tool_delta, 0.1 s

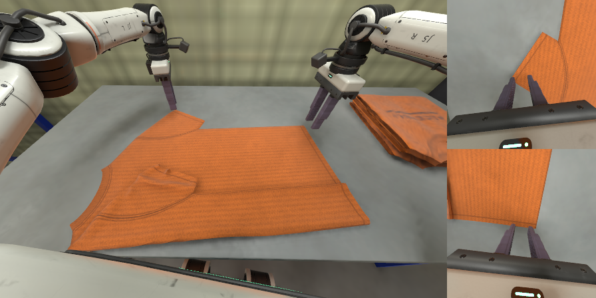R 308 322 409, 0 100 0, -4 0 100, 34. L -203 330 532, 0 100 0, 22 0 -98, 33. Base. Head 9 49. Camera 1183, 0 75 66, 100 0 0

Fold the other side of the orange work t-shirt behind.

R502512523499500500500 L500499518 B500500500
